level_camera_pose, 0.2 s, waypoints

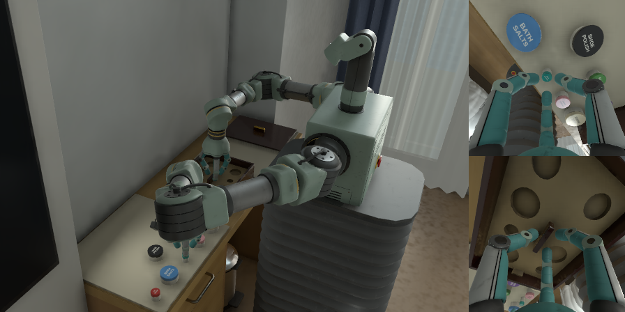R -22 910 1358, -2 100 1, 91 2 -40, 32, tips 0 -24 147, 21 12 146, -20 12 147. L -92 921 997, 0 100 0, -92 0 40, 29, tips 0 23 147, 19 -11 146, -19 -11 147. Base. Camera 985, 3 52 85, 100 -5 0
R494728589498600501591502460032t500500500i500500500m500500500 L477730499500600500408500540029t500500500i500500500m500500500 B500500500

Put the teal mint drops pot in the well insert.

R499723599498600501595502469032t500500501i501501500m500500499 Lt500500499
